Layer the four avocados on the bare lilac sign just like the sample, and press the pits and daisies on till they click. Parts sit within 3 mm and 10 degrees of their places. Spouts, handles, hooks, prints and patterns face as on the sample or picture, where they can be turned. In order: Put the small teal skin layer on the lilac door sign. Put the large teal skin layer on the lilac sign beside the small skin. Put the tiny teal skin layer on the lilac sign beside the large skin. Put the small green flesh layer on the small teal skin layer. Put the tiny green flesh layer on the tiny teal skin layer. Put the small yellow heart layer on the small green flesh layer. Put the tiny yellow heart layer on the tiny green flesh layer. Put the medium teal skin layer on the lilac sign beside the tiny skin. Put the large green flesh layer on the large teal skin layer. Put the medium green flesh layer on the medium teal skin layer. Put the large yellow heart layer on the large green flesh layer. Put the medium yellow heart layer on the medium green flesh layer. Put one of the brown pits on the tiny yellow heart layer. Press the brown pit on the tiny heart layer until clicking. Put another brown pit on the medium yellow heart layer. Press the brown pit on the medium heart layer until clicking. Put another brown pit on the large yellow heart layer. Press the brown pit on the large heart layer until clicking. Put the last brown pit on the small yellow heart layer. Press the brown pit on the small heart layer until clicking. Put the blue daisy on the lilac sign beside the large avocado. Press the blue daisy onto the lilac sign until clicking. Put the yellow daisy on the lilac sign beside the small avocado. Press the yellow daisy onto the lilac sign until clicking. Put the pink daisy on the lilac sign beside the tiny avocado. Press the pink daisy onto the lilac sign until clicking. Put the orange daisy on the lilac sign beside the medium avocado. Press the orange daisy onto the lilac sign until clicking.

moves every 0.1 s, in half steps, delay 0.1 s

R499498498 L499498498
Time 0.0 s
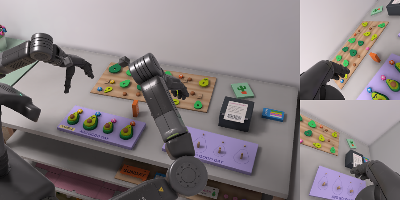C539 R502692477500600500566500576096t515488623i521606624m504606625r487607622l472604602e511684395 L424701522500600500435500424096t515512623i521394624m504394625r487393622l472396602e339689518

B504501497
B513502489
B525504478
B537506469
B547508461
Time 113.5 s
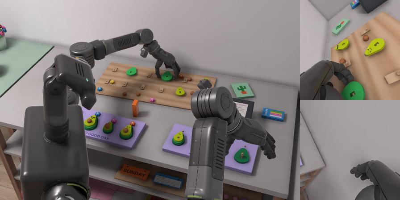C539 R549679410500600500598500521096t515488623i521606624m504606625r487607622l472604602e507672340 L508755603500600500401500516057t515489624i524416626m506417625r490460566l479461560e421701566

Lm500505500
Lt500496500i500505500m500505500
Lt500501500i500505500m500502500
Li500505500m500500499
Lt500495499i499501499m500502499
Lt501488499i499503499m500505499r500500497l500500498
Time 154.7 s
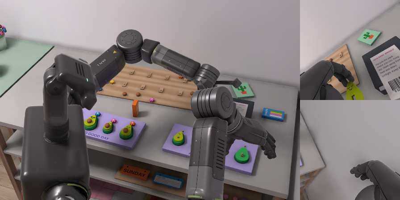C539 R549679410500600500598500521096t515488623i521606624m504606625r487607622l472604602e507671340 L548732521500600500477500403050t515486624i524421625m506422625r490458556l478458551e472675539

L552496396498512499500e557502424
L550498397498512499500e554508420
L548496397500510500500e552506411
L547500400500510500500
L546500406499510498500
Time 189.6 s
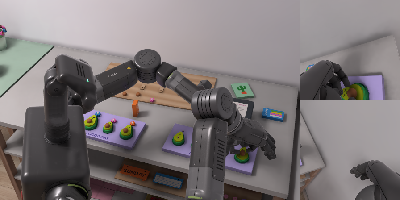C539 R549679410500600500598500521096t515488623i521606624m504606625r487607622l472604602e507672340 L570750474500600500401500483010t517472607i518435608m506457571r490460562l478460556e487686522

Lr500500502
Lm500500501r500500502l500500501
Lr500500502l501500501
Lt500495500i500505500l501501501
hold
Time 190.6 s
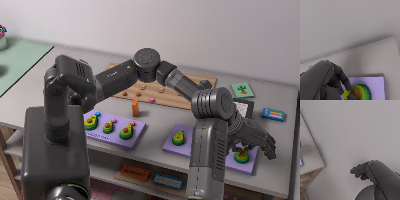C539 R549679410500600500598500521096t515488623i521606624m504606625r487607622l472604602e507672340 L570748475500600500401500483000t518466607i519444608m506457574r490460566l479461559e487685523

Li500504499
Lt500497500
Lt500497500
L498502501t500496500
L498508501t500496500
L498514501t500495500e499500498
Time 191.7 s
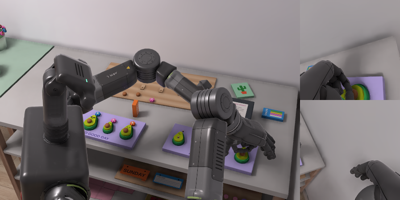C539 R549679410500600500598500521096t515488623i521606624m504606625r487607622l472604602e507672340 L570750474501600500401501483000t517460605i519449606m506457572r490460564l479461557e487686522

Li504517488m500500497l501499498
Lt503481488m500500497r500500497l500500498
Lm500500497l500500498
Lt503482489i504517489
L493506504t502489494i502509494m500500501r499500500l500500501
L488488510t500502500i499495500m500501503r499500503l500500503
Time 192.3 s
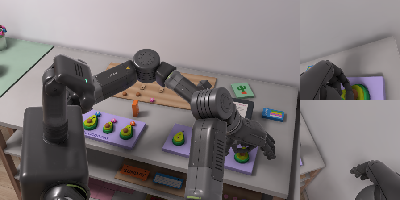C539 R549679410500600500598500521096t515488623i521606624m504606625r487607622l472604602e508672340 L570750475501600500401501483000t517460605i520449606m506456566r491460560l479460553e487686522

L471468529t500511501i498484502m500500507r500500504l500501503
L450450550t500506502i499494502
L428456568t500507502i499493502r500500502l500500502e440470575
L418478577t500508501i499493500m500500502r500500502l500500502e430484582
L417494582m500500501r500500502e421492582
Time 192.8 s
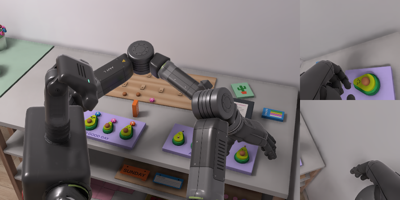C539 R549679410500600500598500521096t515488623i521606624m504606625r487607622l472604602e507672340 L562743483500600500401500483004t517467606i518440608m506457573r490460563l479461557e480681533

L419498583r500500502l500500502e418502577
L419500581e412504572
L417498582e407510568
L417498582e403510561
L419498581
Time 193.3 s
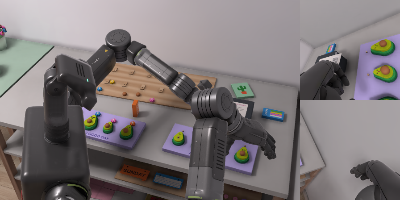C539 R549679410500600500598500521096t515488623i521606624m504606625r487607622l472604602e507672340 L542743504500600500401500483015t518474607i517432608m506457574r490460566l478461559e458681552

L418500579
L418500579
L419498581
L419498581
L418496579
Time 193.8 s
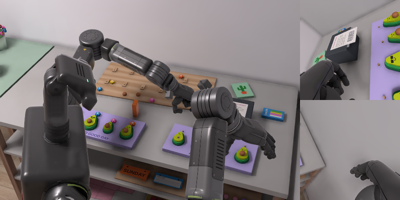C539 R549679410500600500598500521096t515488623i521606624m504606625r487607622l472604602e508672340 L521743525500600500401500483015t518474607i517432608m506457574r490460566l478461559e430688564

L418498579
L418498579
L418498579
L416498580
L418498579e407548472
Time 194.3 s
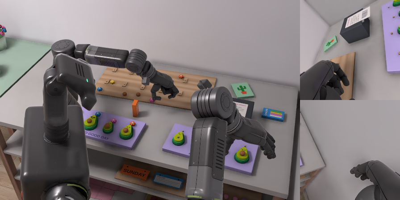C539 R549679410500600500598500521096t515488623i521606624m504606625r487607622l472604602e508672340 L501742546500600500401500483015t518474607i517432608m506457574r490460566l478461559e402699565

L419498581e415548470
L420500579e431546468
L423510574
L433520565500502500500
L449536548
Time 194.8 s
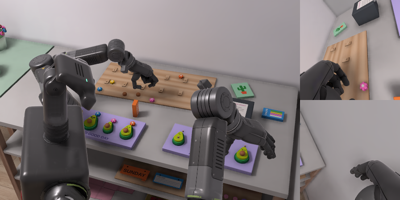C539 R549679410500600500598500521096t515488623i521606624m504606625r487607622l472604602e508672340 L481743566500600500401500483015t518474607i517432608m506457574r490460566l478461559e381710558

L469542530
L487538512e492510492
L495528504
L499514498
L499504498
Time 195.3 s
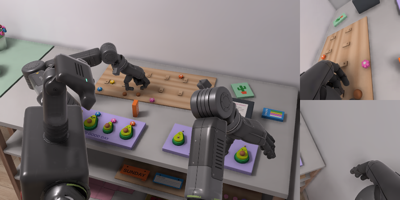C539 R549679410500600500598500521096t515488623i521606624m504606625r487607622l472604602e508672340 L474753574500600500401500484015t517474607i517432608m506457574r490460566l478461559e375714554

hold
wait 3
L501498496
hold
L501496496
hold
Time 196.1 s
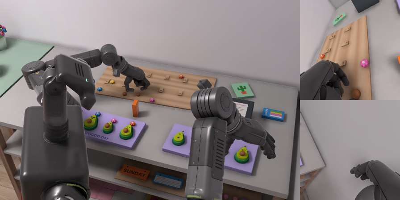C539 R549679410500600500598500521096t515488623i521606624m504606625r487607622l472604602e508672340 L474754574500600500401500484015t517474607i517432608m506457574r490460566l478461559e375714554

hold
hold
L501508498
L504518499
L504524499
L504520499
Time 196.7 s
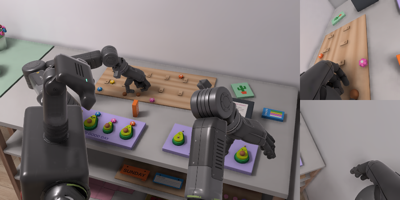C539 R549679410500600500598500521096t515488623i521606624m504606625r487607622l472604602e508672340 L474756573500600500401500484015t517474607i517432608m506457574r490460566l478461559e375713554

L501516498
L499512498
L499508498
hold
hold
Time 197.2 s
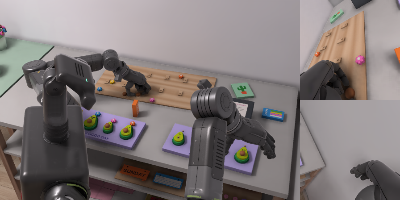C539 R549679410500600500598500521096t515488623i521606624m504606625r487607622l472604602e508672340 L475760573500600500401500484015t517474607i517432608m506457574r490460566l478461559e375713554

Lt500497500i500503500
Lt500495500i501505500
hold
Li501505500
Li500505500
Lt500498500i500505500
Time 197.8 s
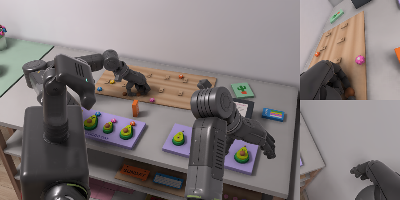C539 R549679410500600500598500521096t515488623i521606624m504606625r487607622l472604602e508672340 L475760573500600500401500484007t517470607i518437608m506457574r490460566l478461559e375713554

Lt500501499i500501499
Lt501497498i501503498m500500498r500499498l501500498
Lt501494496i501506496m500500497r500500497
Lm500500497l501500497
Lt500492497i501508497m500500497r500500497
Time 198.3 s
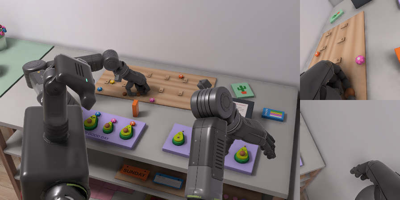C539 R549679410500600500598500521096t515488623i521606624m504606625r487607622l472604602e508672340 L475760573500600500401500484006t518469606i518439607m506457572r490460564l479461558e375713554

Lt500493497m500500497r500500497l501500498
Lt500496498i501506498m500500497r500500497l500500498
Lt500498499i501504498m500500497r500500497l500500498
Lm500500497l500500498
Lr499499498l500499498
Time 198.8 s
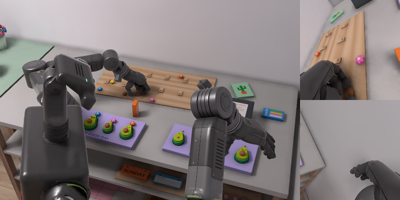C539 R549679410500600500598500521096t515488623i521606624m504606625r487607622l472604602e508672340 L475760573500600500401500484006t518469606i518439608m507457567r491460560l479461554e375713554

L499488498m500499498
L499472498e502506499
L504448491r500498499l500499500e505502503
L513424480t499497498e513496509
L528422459i500505498l500499499e526486518
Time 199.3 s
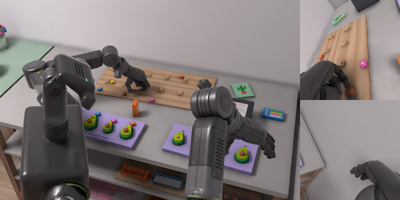C539 R549679410500600500598500521096t515488623i521606624m504606625r487607622l472604602e507672340 L475753573500600500401500484006t518469607i518439608m507456565r490458558l478459553e375713554

L544436436i501505498m500500499e540480524
L556464418r500500499e547472528
L564484409e556468530
L565496407t500497498i501506497
L565498405m500499499r500499499l500500499
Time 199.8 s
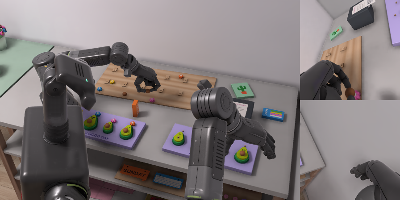C539 R549679410500600500598500520096t515488623i521606624m504606625r487607622l472604602e508672340 L488743555500600500401500484006t517468606i518439608m507456564r490458557l478458552e385708560

L565500405
L565498405
L565498405
L565498405
L563498405e618450500
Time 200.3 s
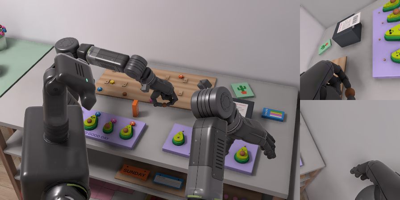C539 R549679410500600500598500520096t515488623i521606624m504606625r487607622l472604602e508672340 L504743531500600500401500484007t517468606i518439608m506455563r490457556l478458551e408696566

L563498405e623448486
L563496407e622452476
L565496407
L564498409
L559498413
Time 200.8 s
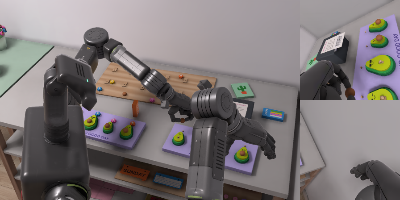C539 R549679410500600500598500520096t515488623i521606624m504606625r487607622l472604602e508672340 L521743508500600500401500484007t517468606i518439608m506455563r490457556l478458551e439684562

L551498423
L540498437e571480457
L531498454e552488464
L520496467e535494476
L511496480e522498483
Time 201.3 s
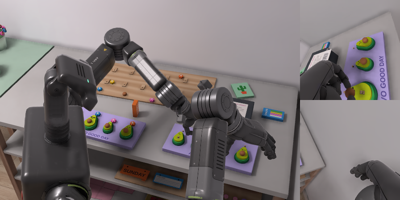C539 R549679410500600500598500521096t515488623i521606624m504606625r487607622l472604602e508672340 L532743491500600500401500484007t517468606i518439608m506455563r490457556l478458551e460680551

L504498493
hold
L498498501
hold
hold
hold
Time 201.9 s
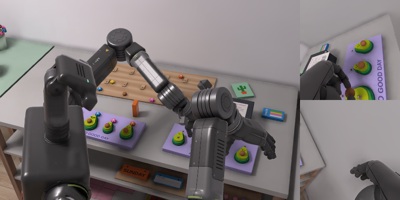C539 R549679410500600500598500521096t515488623i521606624m504606625r487607622l472604602e508672340 L533743490500600500401500484007t517468606i518439608m506455563r490457556l478458551e462679549

L498498501
L497498503
hold
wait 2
L499510498
L499522498
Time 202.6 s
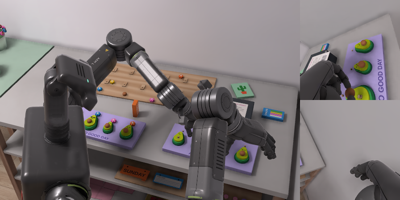C539 R549679410500600500598500521096t515488623i521606624m504606625r487607622l472604602e508672340 L533743490500600500401500484007t517468606i518439608m506455563r490457556l478458551e462679549

L498530499
L498526499
L498520499
L498512501
L498508501
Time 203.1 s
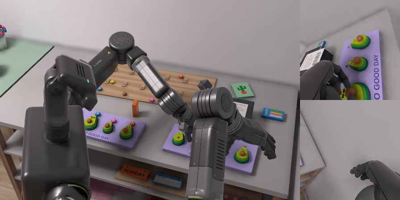C539 R549679410500600500598500521096t515488623i521606624m504606625r487607622l472604602e508672340 L533750490500600500401500484007t517468606i518439608m506455563r490457556l478458551e463683549

L498506501
L498506499
L498504499
L498502501
L498500501
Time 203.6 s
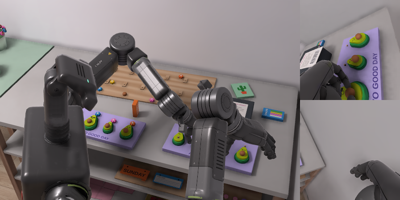C539 R549679410500600500598500521096t515488623i521606624m504606625r487607622l472604602e508672340 L533752490500600500401500484007t517468606i518439608m506455563r490457556l478458551e464684549

hold
hold
Lt500499500i500503499
Lt500500501i500501500
Lt500501500i500499500
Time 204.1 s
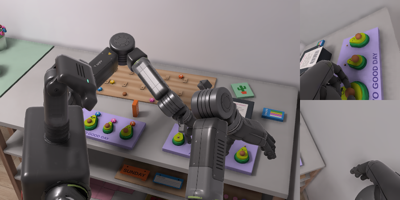C539 R549679410500600500598500521096t515488623i521606624m504606625r487607622l472604602e508672340 L533752490500600500401500484007t517469607i518439608m506455563r490457556l478458551e464684549

Lt500502500i500498500
Lt500503501i500497500
Lt500502500
Lm500500501
Lm500501505r500500503l500501501
L498492501m500502507r500502506l501502505
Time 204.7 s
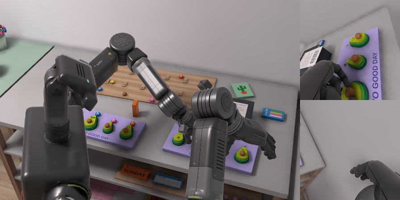C539 R549679410500600500598500521096t515488623i521606624m504606625r487607622l472604602e508672340 L533752490500600500401500484011t517472607i518435608m506455563r490457556l478458551e464684549

L498484501m500502508r500501504l501501504
L498478501m500500506r500502505l501502504
L498480501i499500499m500500504r500502504l501502503
L498486501l501501503
L498492501r500500502
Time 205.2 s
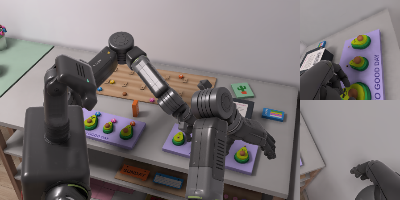C539 R549679410500600500598500521096t515488623i521606624m504606625r487607622l472604602e508672340 L533749490500600500401500484011t517472607i518435608m506456573r490459563l479462556e463683549

Lr500500502
L498496501l500500501
Lt500495500i501505500l500499501
hold
hold
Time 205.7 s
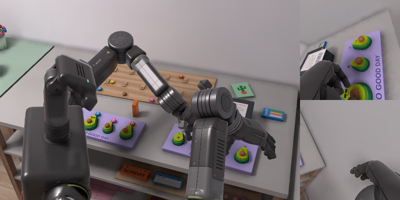C539 R549679410500600500598500521096t515488623i521606624m504606625r487607622l472604602e508672340 L533748490500600500401500484007t517469607i518437608m507457574r490460566l479461559e463683550

Lt500498500i500505500
Li500505500
Lt500498500i500505500
Lt500497500i501505500
Lt500497500i501505500
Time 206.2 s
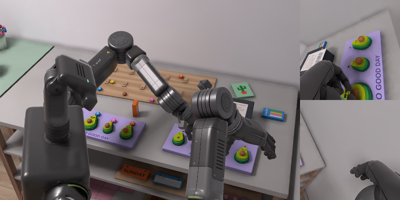C539 R549679410500600500598500521096t515488623i521606624m504606625r487607622l472604602e508672340 L533748490500600500401500484000t517465607i519445608m507457574r490460566l479461559e463683550

Lt500497500
Lt500497500
L498502499t500496500
L498508499t500495500
L498514501t500499499i500501499
L498516501t500498498i500503498m500500499r500500498l500500499e507502494
